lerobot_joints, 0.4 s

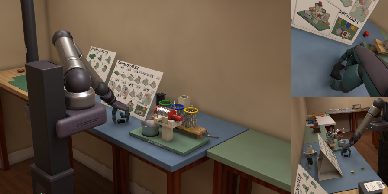R joints -67 69 -35 100 -26 10 107, 496 231 894, 0 1 -100, 89 -45 0, 35, tips 16 12 124, 15 81 125, 6 43 74, -10 41 66, -21 39 60. Torso joints 850. Base. Camera -870 -1382 1759, 66 68 -32, 72 -69 0
{"j1.pos": -66.9, "j2.pos": 69.3, "j3.pos": -34.6, "j4.pos": 99.6, "j5.pos": -25.8, "j6.pos": 9.8, "j7.pos": 107.4, "grip.pos": 37, "thumb_x.pos": 15.6, "thumb_y.pos": 12.0, "thumb_z.pos": 124.4, "index_x.pos": 14.9, "index_y.pos": 81.1, "index_z.pos": 124.8, "middle_x.pos": 6.1, "middle_y.pos": 43.3, "middle_z.pos": 73.8, "ring_x.pos": -9.8, "ring_y.pos": 40.6, "ring_z.pos": 66.0, "little_x.pos": -21.0, "little_y.pos": 38.9, "little_z.pos": 59.7, "t1.pos": 849.8, "forward.pos": 0.0, "left.pos": 0.0, "turn_left.pos": 0.0}

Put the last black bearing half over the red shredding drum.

{"j1.pos": -59.2, "j2.pos": 70.1, "j3.pos": -23.5, "j4.pos": 84.0, "j5.pos": -29.2, "j6.pos": 40.2, "j7.pos": 93.7, "grip.pos": 37, "thumb_x.pos": 15.5, "thumb_y.pos": 11.6, "thumb_z.pos": 124.3, "index_x.pos": 14.9, "index_y.pos": 81.0, "index_z.pos": 125.8, "middle_x.pos": 6.2, "middle_y.pos": 43.5, "middle_z.pos": 73.1, "ring_x.pos": -9.8, "ring_y.pos": 40.6, "ring_z.pos": 66.2, "little_x.pos": -21.1, "little_y.pos": 39.4, "little_z.pos": 59.4, "t1.pos": 849.3, "forward.pos": 0.1, "left.pos": 0.1, "turn_left.pos": 0.0}
